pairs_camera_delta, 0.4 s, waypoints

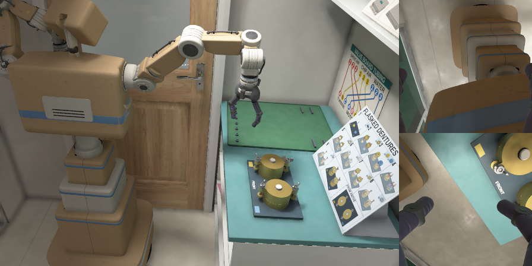R 164 -50 1236, -3 82 57, 80 36 -47, 70, tips 0 -44 146, 0 43 146. L -626 -252 1583, -4 82 57, 100 8 -3, 126, tips 0 75 146, 0 -74 147. Base. Camera 895, 4 -82 -57

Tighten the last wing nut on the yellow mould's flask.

R: position x=-10 y=-13 z=-1 rotation rx=+0.5 ry=-0.4 rz=+0.4 grip=-1 thumb thumb_x=+0 thumb_y=+0 thumb_z=+0 index index_x=+0 index_y=+1 index_z=+0 | L: position x=+1 y=+0 z=+0 | base forward=+0 left=+0 turn_left=+0.0
